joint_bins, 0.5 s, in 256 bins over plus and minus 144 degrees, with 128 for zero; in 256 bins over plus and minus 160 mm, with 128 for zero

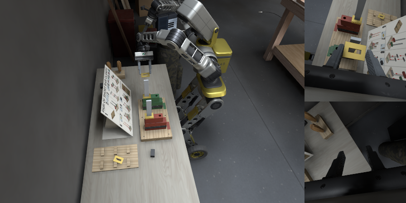R joints 146 78 -116 122 -88 97 61, 385 -358 331, 40 -15 -91, -34 -94 0, 49. L joints 136 -3 -130 85 -56 103 150, 419 115 307, -1 69 -72, 100 1 0, 51. Torso joints 368. Base. Camera 464 1091 1102, -6 -67 -74, -100 9 -1

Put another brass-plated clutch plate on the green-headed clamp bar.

128 128 128 128 128 128 128 113 129 131 126 132 126 127 128 95 128 128 128 128
